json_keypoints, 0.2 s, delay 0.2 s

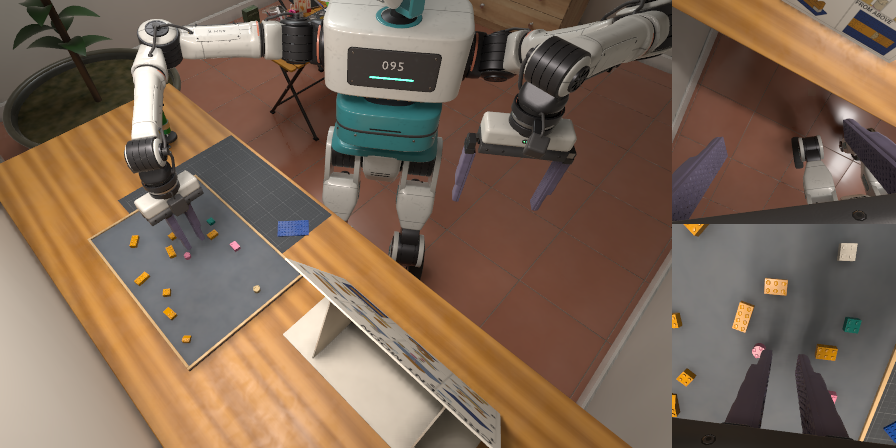R 479 -425 849, 6 10 -99, -81 59 1, 27. L 462 214 1098, 0 0 -100, 0 -100 0, 128. Base. Camera 990 5 1665, -59 -9 -80, -16 99 0
{"right": {"points": [471.3, -436.9, 968.1, 497.8, -438.2, 848.7, 460.1, -410.8, 849.1]}, "left": {"points": [461.8, 213.6, 1218.1, 462.0, 139.6, 1098.1, 462.0, 287.6, 1098.0]}, "base": [0.0, 0.0, 0.000]}

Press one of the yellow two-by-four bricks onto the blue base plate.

{"right": {"points": [501.0, -478.7, 960.3, 517.3, -494.9, 840.3, 486.1, -460.3, 840.4]}, "left": {"points": [461.8, 213.8, 1218.2, 461.8, 139.7, 1098.3, 461.8, 287.7, 1098.2]}, "base": [0.0, 0.1, 0.000]}
